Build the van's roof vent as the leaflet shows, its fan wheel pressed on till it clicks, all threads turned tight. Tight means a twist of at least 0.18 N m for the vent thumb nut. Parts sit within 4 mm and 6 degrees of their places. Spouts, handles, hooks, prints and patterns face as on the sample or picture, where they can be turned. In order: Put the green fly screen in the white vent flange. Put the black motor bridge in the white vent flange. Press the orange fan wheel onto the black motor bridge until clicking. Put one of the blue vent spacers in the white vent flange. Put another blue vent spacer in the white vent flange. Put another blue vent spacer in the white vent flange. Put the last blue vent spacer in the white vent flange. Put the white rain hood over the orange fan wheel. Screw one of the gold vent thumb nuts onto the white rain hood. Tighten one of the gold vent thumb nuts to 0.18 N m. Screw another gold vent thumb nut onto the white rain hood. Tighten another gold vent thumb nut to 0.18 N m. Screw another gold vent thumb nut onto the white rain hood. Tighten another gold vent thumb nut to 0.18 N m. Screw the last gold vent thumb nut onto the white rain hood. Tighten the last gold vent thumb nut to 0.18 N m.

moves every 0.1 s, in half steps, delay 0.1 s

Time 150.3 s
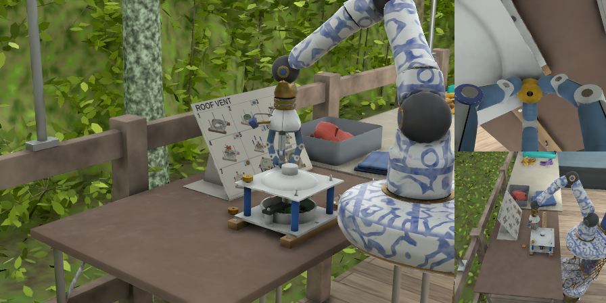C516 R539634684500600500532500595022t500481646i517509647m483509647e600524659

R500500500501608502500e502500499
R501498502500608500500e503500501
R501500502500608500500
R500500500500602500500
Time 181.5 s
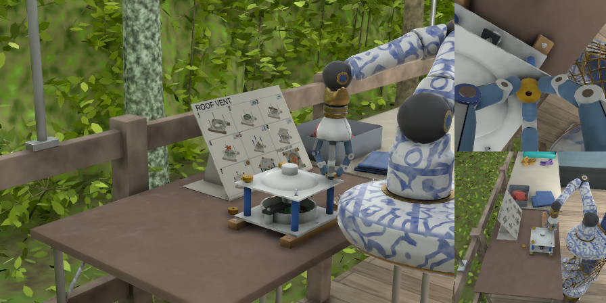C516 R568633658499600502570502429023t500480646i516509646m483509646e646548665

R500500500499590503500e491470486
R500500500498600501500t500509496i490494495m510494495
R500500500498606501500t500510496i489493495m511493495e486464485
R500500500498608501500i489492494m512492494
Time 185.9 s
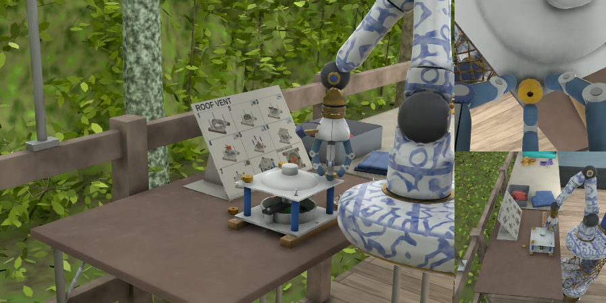C516 R567634658500600500512500599038t500474646i523514647m477514646e616509638

R501500502500398500500
R500500500500398500500
R499500498500400500500
R500500500500400500500
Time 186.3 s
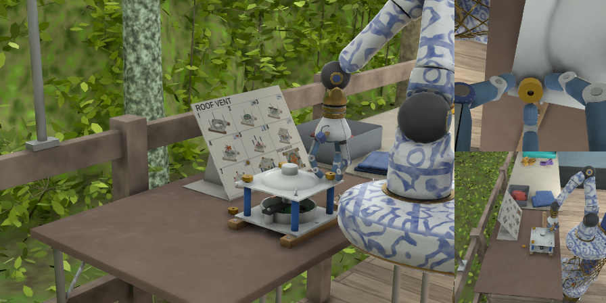C516 R567634658500600500440500580038t500473647i523514647m477514646e625515645

R500500500499400498500
R500500500499400498500
R498500501500398500500e533544533
R500500500500398500500
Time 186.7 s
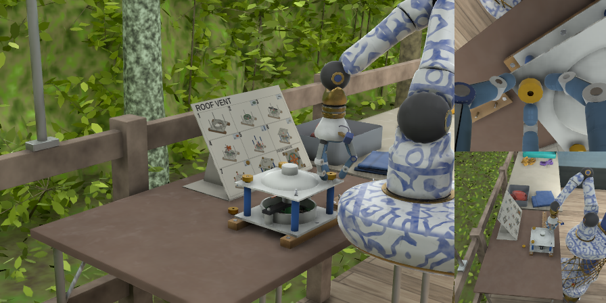C516 R567634658500600500401500516038t500473647i523514647m477514646e632523652

R500500500500400500500
R500500500500398500500e524542526
R500500500500398500500
R500500500502400499500
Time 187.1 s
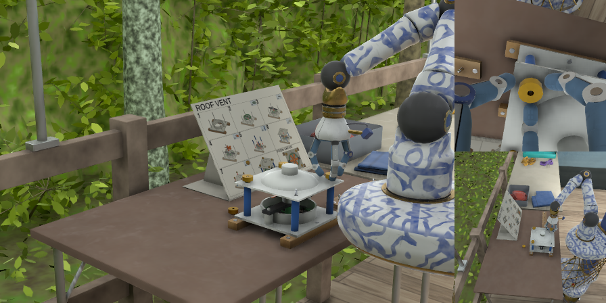C516 R567634658499600500419499442038t500473647i523514647m477514646e639532658

R499500498502400499500e515540522
R499500498499398498500
R500500500500398500500
R500500500500406500500e511534515
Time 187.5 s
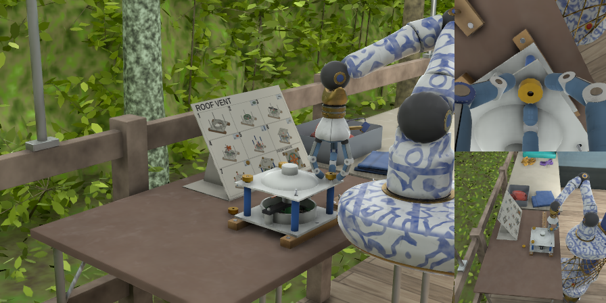C516 R567634658500600500482500402038t500473647i523514647m477514646e642541663

R500500500500442500500
hold
hold
hold
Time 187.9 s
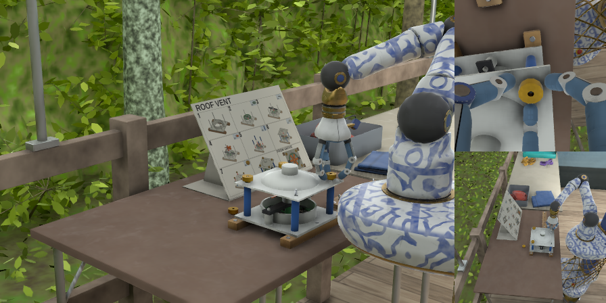C516 R567634658499600500517500401038t500473647i523514647m477514646e644546665

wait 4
Rt500506500i495497500m504497500
hold
R500500500500502500500t500506500m504497500
R500500500500504500500t500506500i495497500m504497500
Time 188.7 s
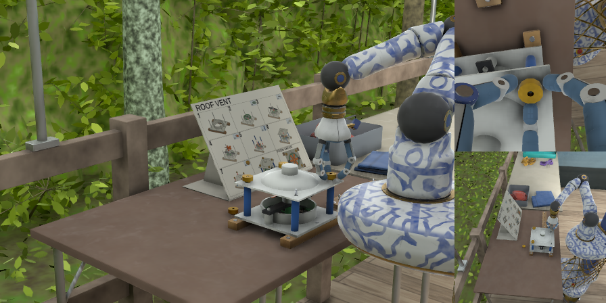C516 R567634658500600500517500401031t500477647i520512647m479512647e644546665

R500500500500508500500t500506500i495497500m504498500
R500500500500516500500t500501500i495497500m504498500
R500500500500532500500t500504498i496498498m503499499
R500502500500550500500t500508496i491495495m508495496e495484494
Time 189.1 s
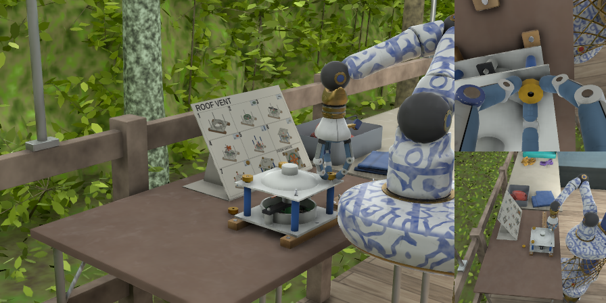C516 R567634658500600500510500400024t500480648i518510648m482510647e644545665

R500502500500574500500t500512494i486493492m512492493
R500500500500592500500t500513494i485492492m513491492e489468485
R500500500500600500500t500512495
R500500500500602500500
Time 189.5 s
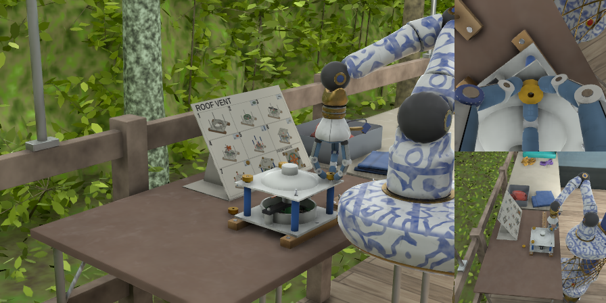C516 R567634658500600500458500409022t500482646i517509647m484510646e642539662

R500498500500600500500e482464480
R500498500500602500500i485494492
R500500500500602500500
R498500501500602500500
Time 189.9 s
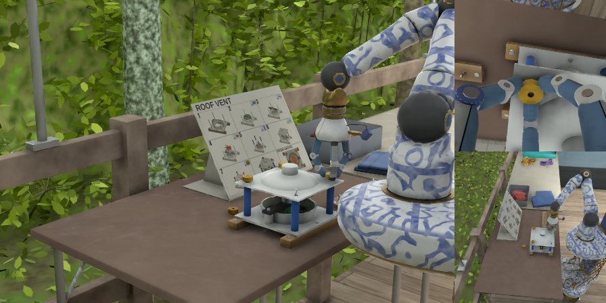C516 R567634658500600500407500464022t500482647i517509647m484510646e638531658

R498498501500602500500e476464474
R499498503501602502500
R499500503501602502500
R499500503500600500500
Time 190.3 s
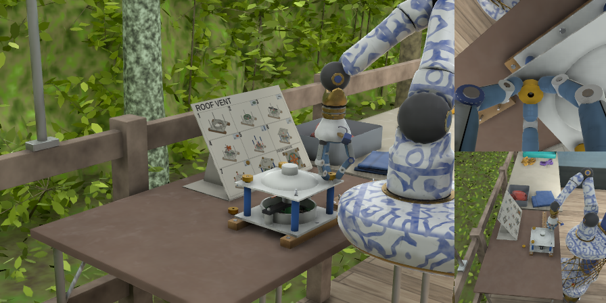C516 R567634658500600500408500540022t500482647i517509646m484510646e631522652

R499498503500602500500
R499498503501602502500
R501500502501602502500
R501500502500602500500
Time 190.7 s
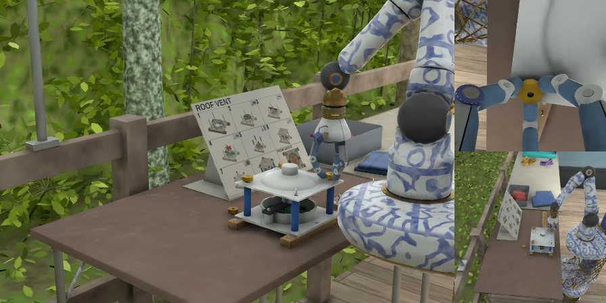C516 R567634658500600500461500592022t500482647i517509646m483510646e623514644

R501498502500602500500
R501498502500602500500i485495493m512491494
R501500502500602500500
R501500502500602500500
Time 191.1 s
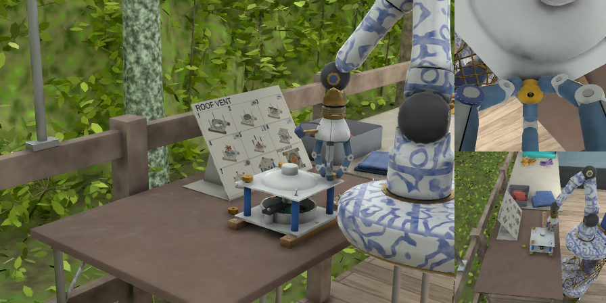C516 R567634658500600500537500593022t500482647i517509646m483510646e614509638

R503498501500602500500
R503500501500600500500
R503500501500602500500
R503498501500594500500
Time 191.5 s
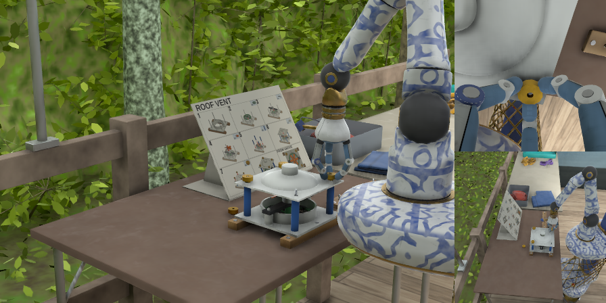C516 R567634658499600500591501540022t500482647i516510646m483509646e608506633

R502500499500560500500
hold
Rt500510496i489495495m512493494
Rt500509496i490496496m511494495
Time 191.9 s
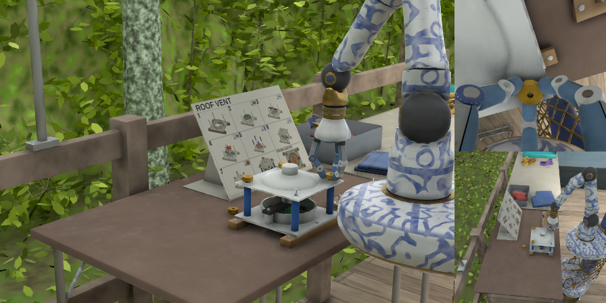C516 R567634659499600500600501496022t500482647i515510646m482509646e605505630

Rt500507497i492497497m509495496
Rt500503499i497499499m503498499
R502500499499498498500t500499500i500500499m499500500
R500500500499492498500t500499500i501501500m499501500
R500500500500484500500t500499500i501501500m498501500
R502500499500466500500t500498500i502501500m498501500
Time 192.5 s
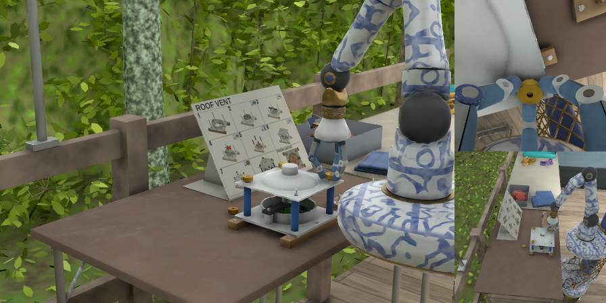C516 R567634658500600499600500498025t500480647i517510646m481510647e605505631

R502500499500444500500t500494500i505503500m495503500
R500500500500420500500t500493499m496503500
R500500500500406500500t500495499i504502500
R500500500500400500500
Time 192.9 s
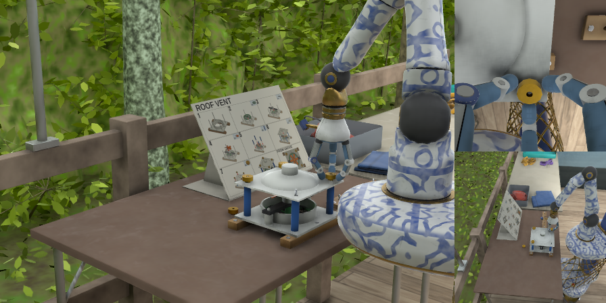C516 R567634658500600500592500539035t500474647i521513646m477512647e608506633

R500500500500396500500t500501500i502500500m500501500
R500498500500396500500t500501500i501500500
R500498500500400500500
R500500500500398500500
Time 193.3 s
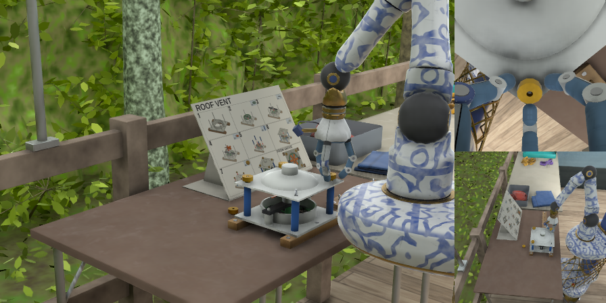C516 R567634658500600500539500592038t500473646i523513646m476513647e615509638

R500500500500398500500
R500500500500398500500
R500500500500398500500
R500500500500398500500
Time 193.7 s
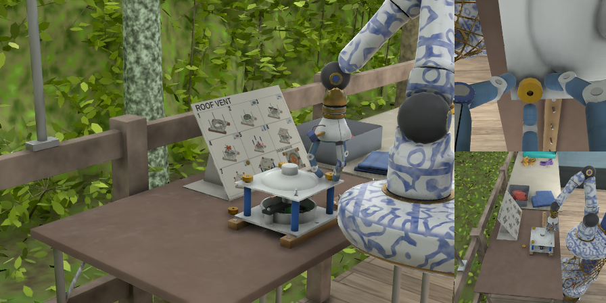C516 R567634658500600500463500593038t500473646i523513646m476513647e624514644

R500500500499398498500
R500500500499398498500
R500500500500398500500
R500500500500398500500
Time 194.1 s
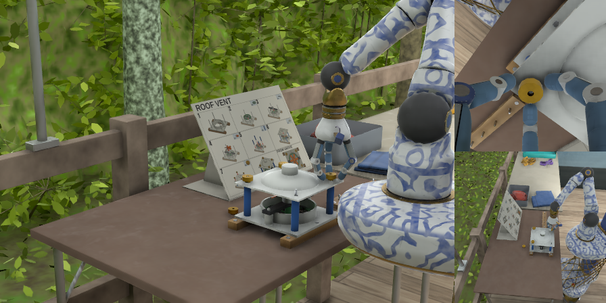C516 R567634658500600500408500540038t500473646i523513646m476513647e631522652

R500500500500400500500e528542531
R500500500500398500500
R500500500500398500500
R499500498502398499500e517540523
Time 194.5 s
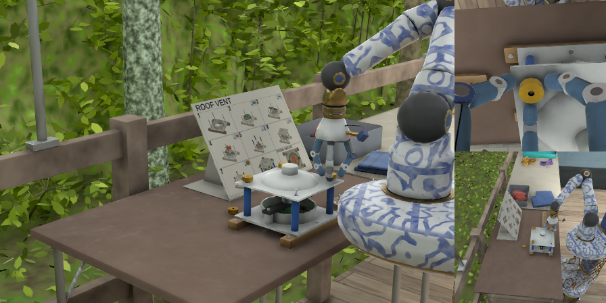C516 R567634659499600499406499465038t500473646i523513646m476513647e638531658

R499500498502398499500
R500500500500398500500
R500500500499398498500e514540520
R500500500499396498500
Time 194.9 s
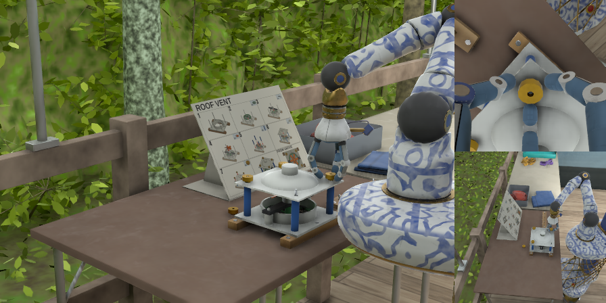C516 R567634658499600500457500409038t500473646i523513646m476513647e642539662

R500500500500404500500
R502500499500440500500
hold
hold
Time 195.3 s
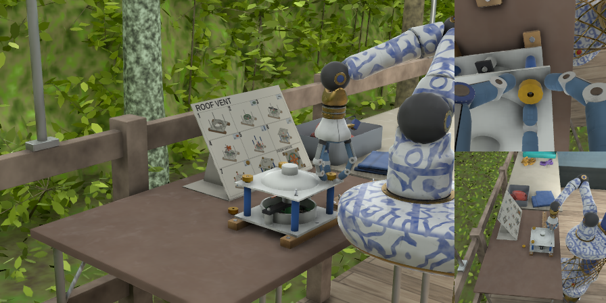C516 R567634658500600499521500402038t500473646i523513646m476513647e644546665

hold
Rt500505500i496498500m505497500
hold
R498500501500502500500t500505500i496498500
R500500500500504500500t500505500i496497500m505497500
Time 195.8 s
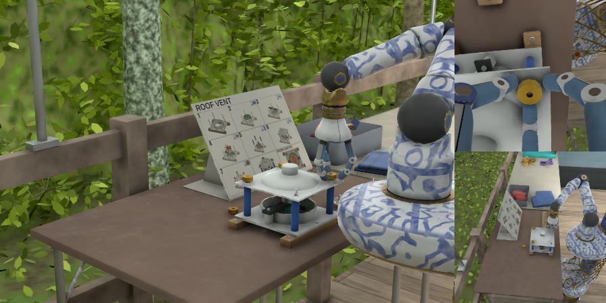C516 R567634658500600499521499402032t500477646i521512647m479512647e644546665

R500500500500508500500t500505500i496497500m505497500
R500498500500516500500t500502500i496497500m501500500
R500500500500532500500t500499500i496498500e499494498
R500500500500550500500t500504498i496498498m506496497
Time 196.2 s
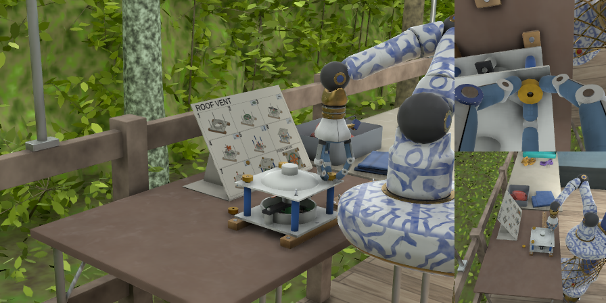C516 R567634658500600499514499401025t500480647i518510647m482511648e644545665

R500500500500574500500t500509497i492496496m511492495
R500500500502592499500t500510496i490495495m512492494e489468485
R500500500502602499500t500510496i489495494m512491494
R500500500501602502500t500510495i487494493m513491493
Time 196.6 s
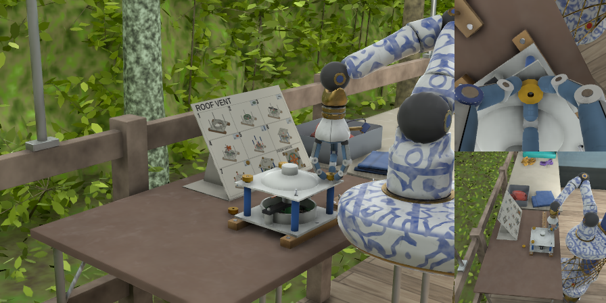C516 R567634658500600500462500407023t500481647i517509647m483510647e642540663

R500500500501604502500t500511495i486493493m514490493e486462480
R500498500500604500500
R500498500498604501500
R500500500500604500500i486493493
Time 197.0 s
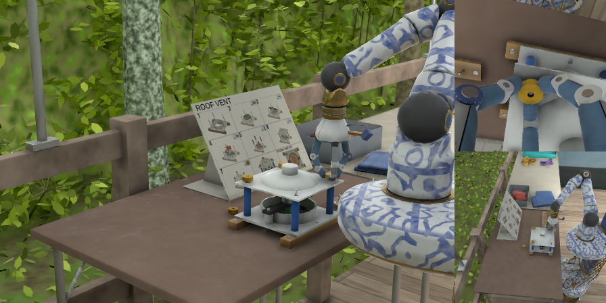C516 R567634658500600500408500460022t500481646i517509646m483510647e638532658

R500500500500602500500e475462474
R500498500500602500500
R500498500501604502500
R500500500500602500500
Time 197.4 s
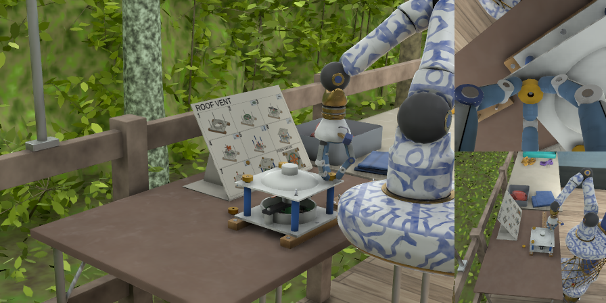C516 R567634658500600500407500537022t500481646i517509646m484510647e632523652

R500500500500602500500
R501500502500602500500
R501498502501602502500e468472471
R501498502501604502500
